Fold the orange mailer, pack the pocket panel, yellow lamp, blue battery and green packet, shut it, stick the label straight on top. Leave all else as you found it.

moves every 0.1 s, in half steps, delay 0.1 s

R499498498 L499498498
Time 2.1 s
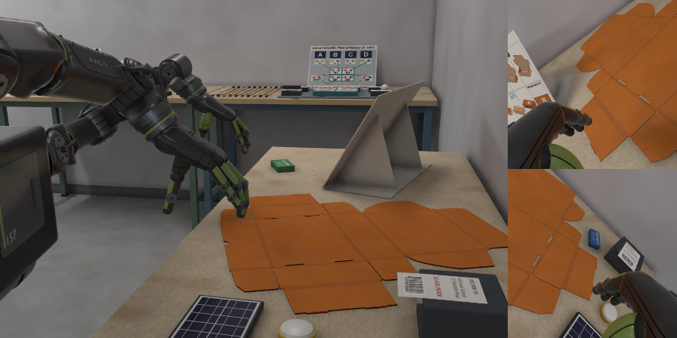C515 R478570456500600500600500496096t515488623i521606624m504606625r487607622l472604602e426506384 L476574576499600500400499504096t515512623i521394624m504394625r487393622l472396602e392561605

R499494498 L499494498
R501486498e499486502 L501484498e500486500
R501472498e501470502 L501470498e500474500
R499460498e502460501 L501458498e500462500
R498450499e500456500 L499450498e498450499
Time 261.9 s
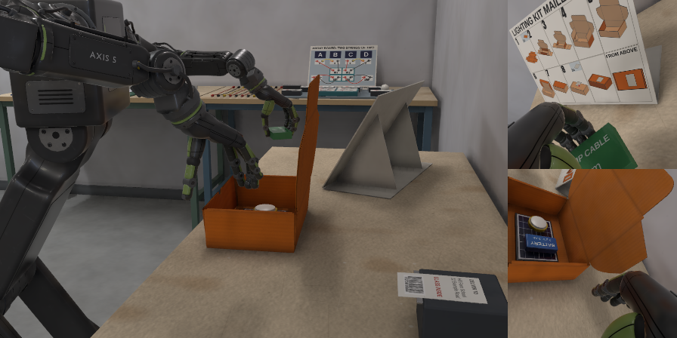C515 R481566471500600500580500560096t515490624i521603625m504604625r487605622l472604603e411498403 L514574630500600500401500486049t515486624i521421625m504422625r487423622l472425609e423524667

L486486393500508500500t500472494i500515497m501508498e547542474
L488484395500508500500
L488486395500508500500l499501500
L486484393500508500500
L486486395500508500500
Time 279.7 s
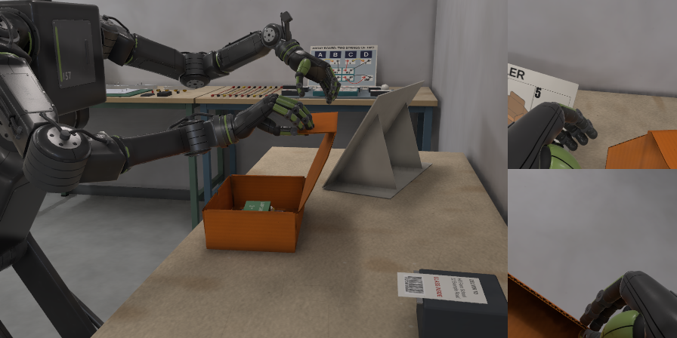C515 R522551519591541495541409499002t515539624i522555626m505556627r487554624l472550609e418550462 L536542591493571430400492501056t515489624i521418625m504417625r487417622l472415609e452531662

R471466496505502538500t500505499i500498500m500497499r500498499
R456440494504500542500t500499500i500501500m500501500r500501500l500501500e513440463
R447428492504500542500t500497500i500503500m500504500r500504500l500504500e519426464
R452438475502500542500t500495500i500506500m500506500r501505500l500505500
R460460455502500540500t500484500i500516500m500512499r501517499l500517500
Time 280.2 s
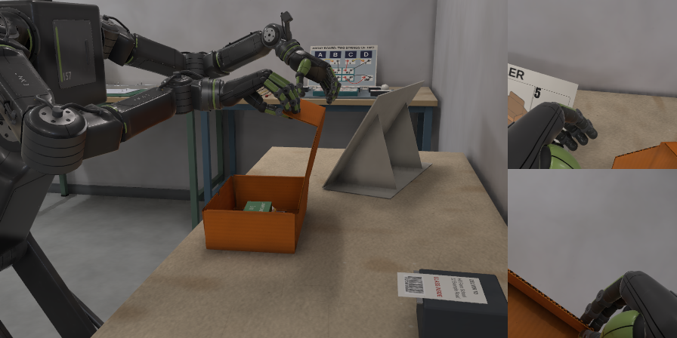C515 R514540518577564496564423496004t515538625i522557626m505557627r487555624l472551609e420539455 L536542591493571430400492501056t515489624i521418625m504417625r487417622l472415609e452531662

R472482438503502538500t500474500i500520500m500522499r501527498l500528501
R477496427503504538500t500479499i499519499l500524501
R480502420503504538500t500488499m500513499r500512498l500513500
R483504422503502538500l501507499e468454463
R485506425507504535500e474458472
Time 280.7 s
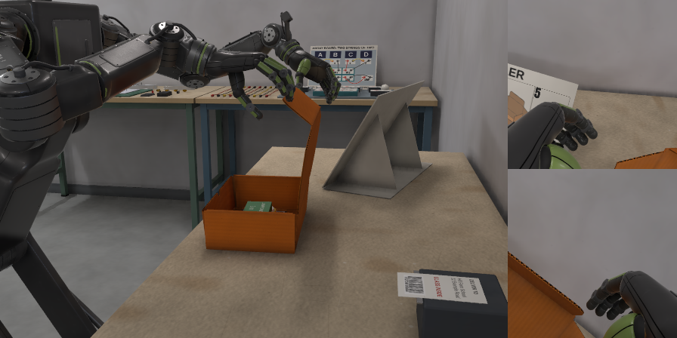C515 R506536501549587496587451493053t515513624i521581625m505581626r488583622l472581610e415525444 L536542591493571430400492501056t515489624i521418625m504417625r487417622l472415609e452531662

R492506430511506535500
R505506444518506531500
R519504460525508524500
R527508470528510519500
R530508478530510517500
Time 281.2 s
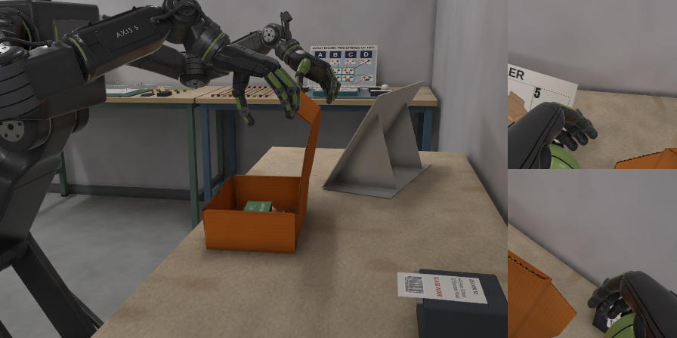C515 R505539484521597507597480484056t515511624i521582625m504583626r487583621l473585609e411518440 L536542591493572430400492501056t515489624i521418625m504417625r487417622l472415609e452531662

R531508480532510516500
R531508480531510514500
R531508480531510514500
R531508480532512516500
R531508482531512514500
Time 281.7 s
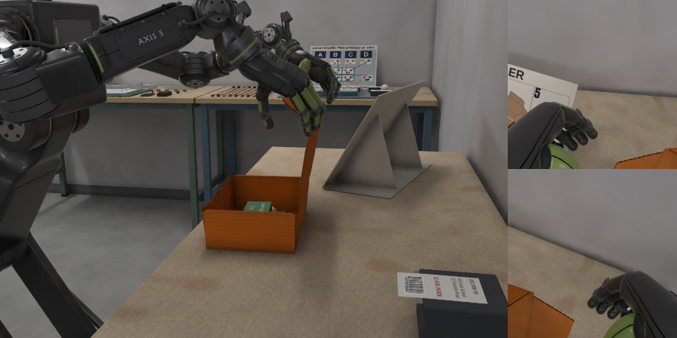C515 R514542479508593535596502472056t515511624i521582625m504583626r487583621l473585609e417519444 L536542591493572430400492501056t515489624i521418625m504417625r487417622l472415609e452531663

R533510481531512514500
R533510479531512514500
R531508480531510514500
R531508480531510514500
R527510482529510515500
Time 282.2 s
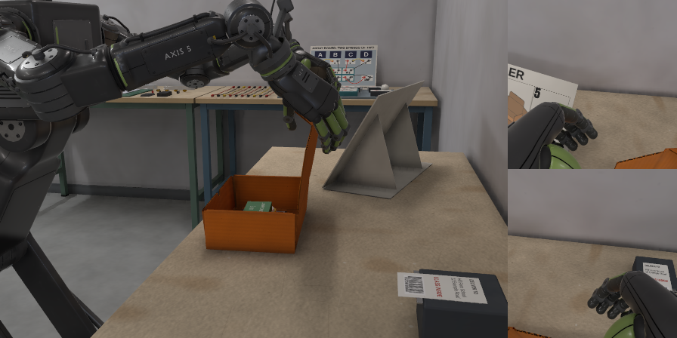C515 R523545475500579561590526466056t515511624i521582625m504583626r487583621l473585609e426519451 L536542591493572430400492501056t515489624i521418625m504417625r487417622l472415609e452531663

R516506491518508509500
hold
hold
hold
R496498499
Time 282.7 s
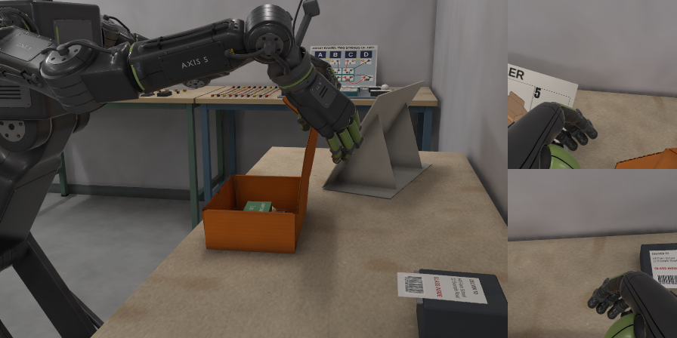C515 R527546473498570572586537466056t515511624i521582625m504583626r487583621l473585609e431517457 L536542591493572430400492501056t515489624i521418625m504417625r487417622l472415609e452531663

hold
R489502506497500495500 L499510486501498504500
R473508518495502483500 L500532461502492510500
R458514525493502475500 L500544447502490512500
R450516528495502473500e423542450 L496540450503492506500
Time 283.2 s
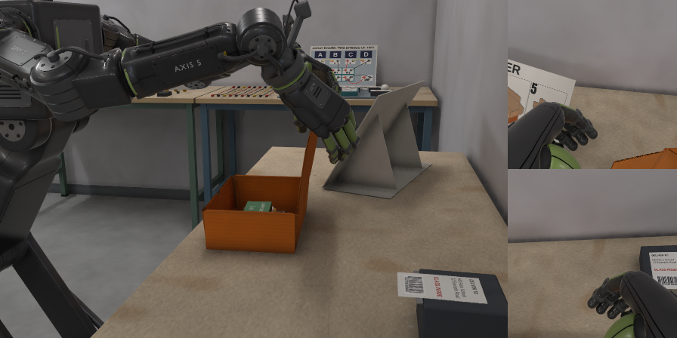C515 R525547475503572570588531464056t515511624i521582625m504583626r487583621l473585609e426521452 L536546587492572431401488499056t515489624i521418625m504417625r487417622l472415609e453532660

R460518532495502476500 L492534461502494502500
R481526538497502486500 L491534465500496500500
R500532541499504496500 L495530473500496500500
R507536537500504500500 L500516488
R506530531500504500500
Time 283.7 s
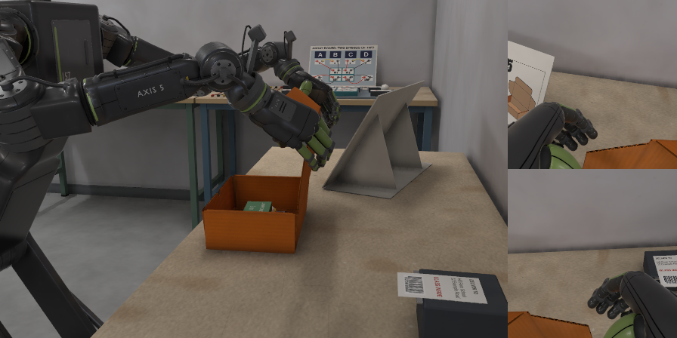C515 R519554483517573567591515461056t515511624i521582625m504583626r487583621l473585609e414530445 L535556576494573431401485493056t515489624i521418625m504417625r487417622l472415609e455537654

R502512518 L496498501
R497500505
hold
hold
hold
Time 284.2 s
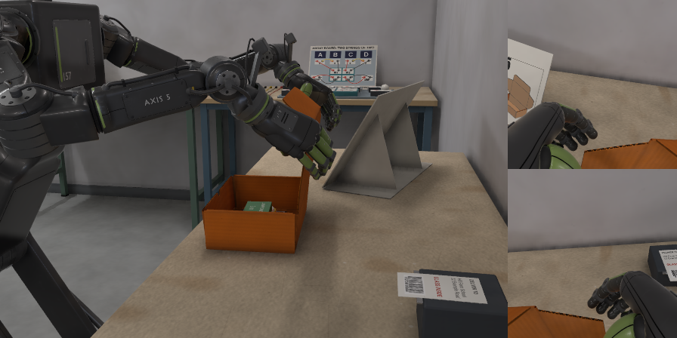C515 R520558488518573566590514459056t515511624i521582625m504583626r487583621l473585609e414532447 L535557576494573431401485493056t515489624i521418625m504417625r487417622l472415609e455537654

hold
L500498502
L501498504
R498498502 L498498502
hold
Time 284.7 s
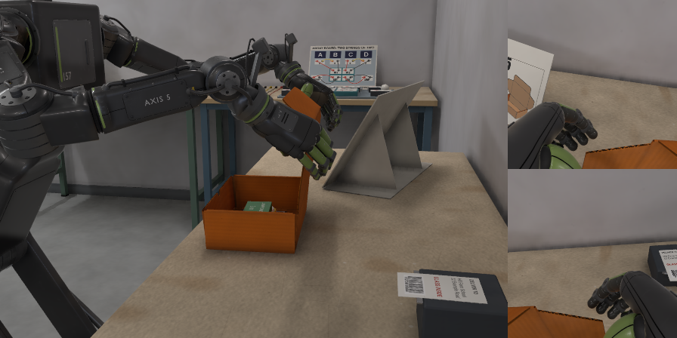C515 R520558487518573566590515459056t515511624i521582625m504583626r487583621l473585609e414532447 L536557576494573431401485493056t515489624i521418625m504417625r487417622l472415609e455537654

hold
Rt500505500i500496500m500496499r500496500l500497500 Lt500496500i500504500m500503500r500504500l500503500
Rt500507500i500495500m500495499r500495500l500496500 Lt500495500i500505500m500505500r500505500l500504500
Ri500495500m500495500r500495500 Lt500495500i500505500m500505500r500505500l500504500
Rt500504500i500495500m499496500r500495500l499496500 Lt500496500i500505500m500505500r500505500l500504500
Rt500503500i500496500m499496500r500495500 Lt500496500i500505500m500505500r500505500l500504500
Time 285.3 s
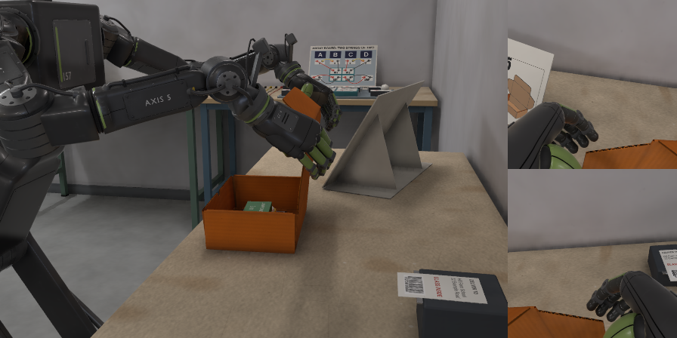C515 R520558488518573566590515459046t515517624i521577625m505578625r487579621l473581609e415532447 L536557576494573431401485493047t515484624i521422625m504422625r487422622l472419609e455537654

Rt500503500i500496500m500495500r500495500l500496500 Lt500496500i500505500m500505500r500505500l500504500
Rt500503500i500496500m500496500r500495500l500496500 Lt500496500i500505500m500505500r500506500l500504500
Rt500503500i500496500m500496500r500496500l500496500 L498498500t500496500i500505500m500505500r500506500l500504500
Rt500503500i500496500m500496500r500496500l500496500 Lt500496500i500505500m500505500r500506500l500505500
Rt500503500i500496500m500496500r500496500l500496500 Lt500496500i500505500m500505500r500506500l500505500
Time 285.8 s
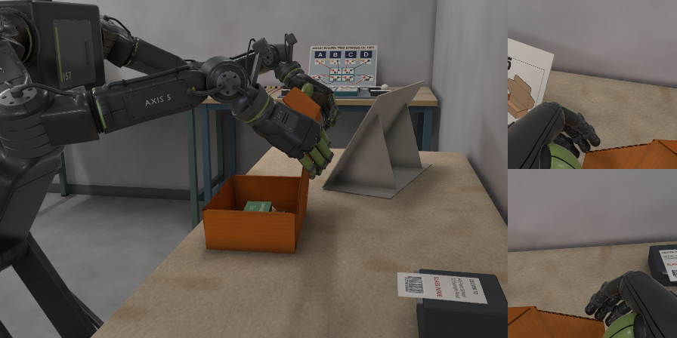C515 R520558488518573566590515459035t515521624i521571625m504572625r487571621l472575609e415532447 L536557576494573431401485493034t515479624i521430625m504429625r487431622l472426609e455537654

Rt500498500i500496500m500496500r500496500l500495500 Lt500496500i500505500m500505500r500506500l500505500
Ri500496500m500496500r500496500l500496500 Lt500496500i500505500m500505500r500506500l500505500
Ri500496500m500496500r500496500l500495500 Lt500496500i500505500m500505500r500506500l500505500
Ri500496500m500496500r500496500l500495500 Lt500495500i500505500m500505500r500506500l500506500
Ri500496500m500496500r500496500l500495500 Lt499495500i500505500m500505500r500506500l500506500
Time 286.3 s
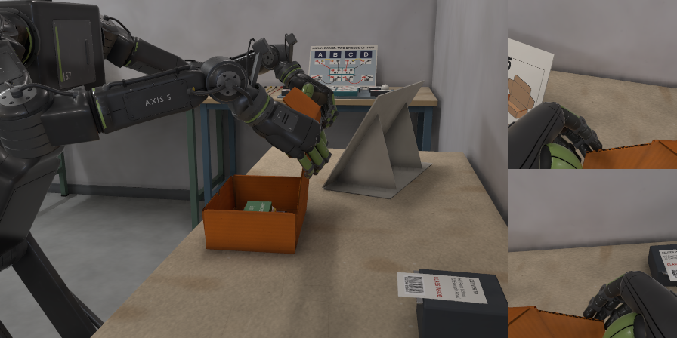C515 R520558488518573566590515459029t515521624i521565625m504565625r487565621l473568609e415532447 L536557576494573431401485493020t516473624i521438625m504437625r487440622l472434609e455537654

Ri500496500m500496500r500496500l500494500 Lt499495500i500505500m500505500r500506500l500506500
Ri500496500m500496500r500496500l500494500 Lt500495500i500505500m500505500r500505500l500506500
Ri500495500m500496500r500496500l500494500 Lt500495500i500505500m500505500l500506500
Ri500495500m500495500r500495500l500494500 Lt500495500i500506500m500505500l501506500
Ri500495500m500495500r500495500l500494500 Lt500495500i500504500m500505500
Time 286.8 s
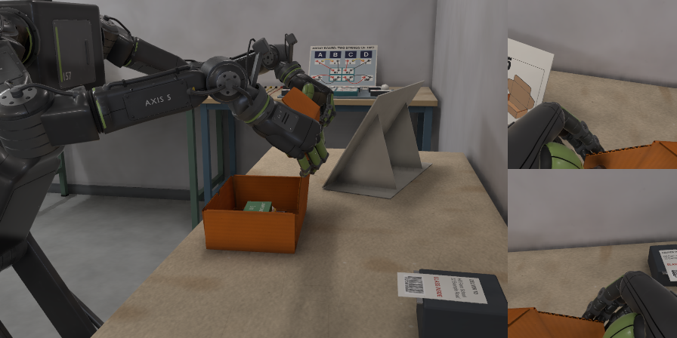C515 R520558488518573566590515459023t515520624i521558625m504559625r487559621l473559610e415532447 L536557576494573431401485493005t515465625i521446626m504445626r487448622l472443610e455537654

Ri500495500m500495500r500501500 Lt500496499i500503499m500502499r500504500l500505500
Ri500495500m500495500r500502500 Lt502482493i499509496m500505497
Rt500506500i500498499m500499500r500499500 Lt504469485i498515492m501508495
Rt501517497i500494497m500497498r500498499l500497500 Lt505463480i498516491m501509495r502506497
Rt502529492i499489494m501494496r501497499
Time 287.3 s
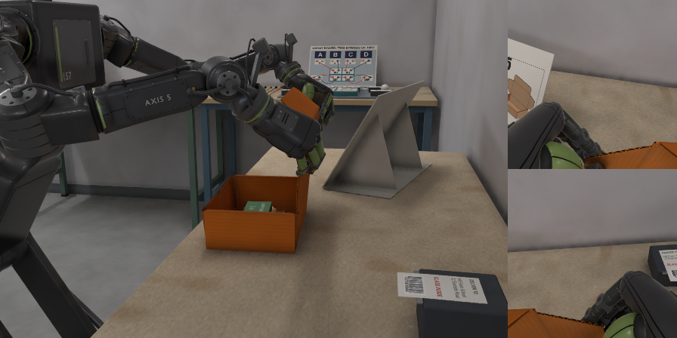C515 R520558488518573566590515459016t515521624i521551625m504553626r487557622l473553610e415532447 L536557576494573432401485493000t515463624i522451625m504448625r487450623l472450610e455537654

Rt504535486i499483492m501491495r501496498 Lt505463481i495518491m500512495r502509496l500501500
R496496501t503525488i499485492 Lt505464481i496520490m500512494r502509496
Rt503526488i499480491m500489495l500498500
Ri499479490m500488495
Rt503527488i498478490m502487495
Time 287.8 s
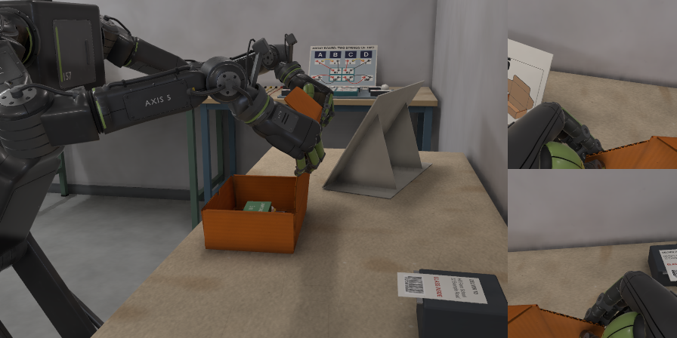C515 R520558488518573566590515460000t516537621i520549624m503551624r488554620l473550610e414532447 L536557576494573432401485493000t515461624i522450625m503448625r487451623l472451610e455537654

Rt504529486i498479489
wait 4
R496498503 L496496503
hold
hold
hold
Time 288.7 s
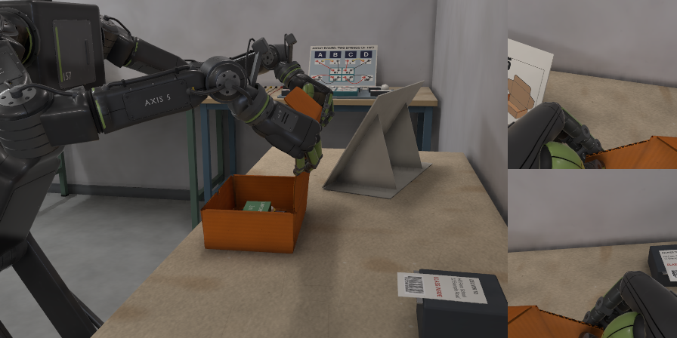C515 R520558488518573566590514459000t516536622i521547624m502548625r488552619l473549610e414532447 L535557576494573432401485493000t515461624i522450625m503448625r487451623l472451610e455537654

R485498505498514502500t503527488i498482491m503490495 L486494501502486500500t504467483i497519491
R475496509496528503500t502523490i498484492m503491495r500501501 L476492501504472499500t503471487i497516493m502509496
R470496514494534501500t502520492i498486493m502492495 L469492498504466499500t503475489i498514494r501507496
R471496518494534501500t501517494i498487494m501492496 L468492494504464501500t503476490i498513494m501508496
R474494523494534503500t501516495i498488495m500493496 L467492488506466501500t503478491i497511495m500507497e507504486
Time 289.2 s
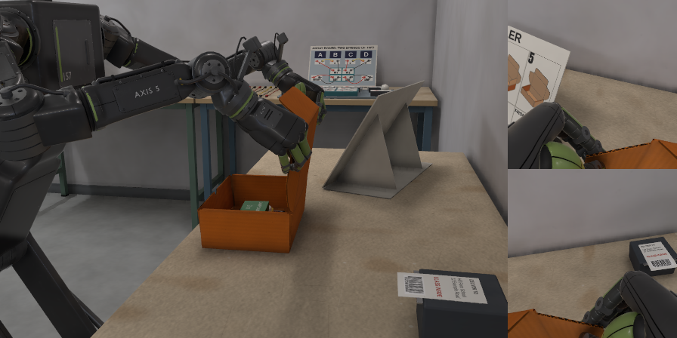C515 R516558489530575559580513442000t515535622i522547624m504549625r488553620l473549610e411532445 L531556577508575435405487473000t515462624i524451625m505448626r487451623l472451610e453538656

R475492529493534504500t502515495i497489495 L466492480509468502500t503479492
R477492537491532506500t502514495 L466492474509468502500t503480493i499511496
R479494541491532506500t502513496i500489496 L467492468509468502500t503481493i498512495m500506497r502506497
R483496548491530508500m501495498 L468494463511468504500t502482493r501503498
R488496553492530510500t501513496e558500548 L471496459511470506500r501501500
